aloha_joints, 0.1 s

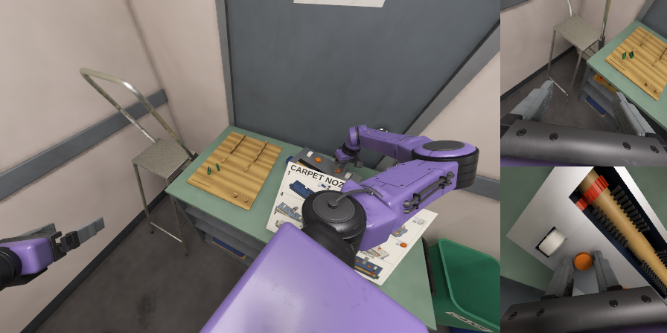R joints 72 121 73 78 88 71 149, 126 -748 75, 0 0 -100, 61 80 0, 35. L joints 144 54 44 129 75 36 30, 502 101 327, 57 -48 -67, -65 -76 0, 94. Torso joints 835. Base. Head -49 49. Camera 101 -58 708, 43 -49 -75, -75 -66 0
[2.507, 0.935, 0.772, 2.258, 1.310, 0.623, 0.526, 1.00, 1.260, 2.105, 1.271, 1.368, 1.531, 1.248, 2.604, 0.37, 0.835, 0.000, 0.000, 0.000, -0.850, 0.853]

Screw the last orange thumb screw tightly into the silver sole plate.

[2.509, 0.939, 0.770, 2.260, 1.311, 0.624, 0.523, 1.00, 1.264, 2.112, 1.275, 1.377, 1.518, 1.255, 2.040, 0.43, 0.835, 0.000, 0.000, 0.000, -0.850, 0.853]
